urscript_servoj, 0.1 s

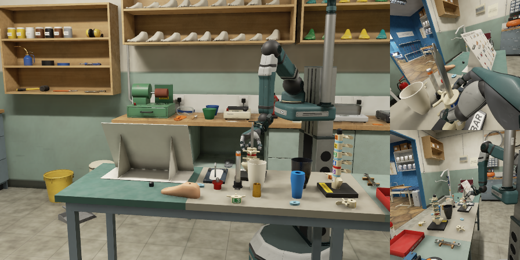R joints -45 50 130 -61 66, 403 397 139, 2 80 -60, 100 -3 -2, 39, tips 16 9 125, 15 84 126, 7 43 74. Torso joints 716. Base. Camera 849 2073 546, -10 -98 -18, -99 10 0
servoj([-0.7882, 0.8693, 2.2745, -1.0584, 1.1596])
rq_move(151)
set_thumb([0.016, 0.009, 0.125])
set_index([0.015, 0.084, 0.126])
set_middle([0.007, 0.043, 0.074])
set_torso([0.716])
set_base([0.000, 0.000, 0.0000])

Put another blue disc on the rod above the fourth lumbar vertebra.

servoj([-0.7765, 0.8057, 2.3244, -1.0451, 1.1583])
set_index([0.015, 0.083, 0.126])
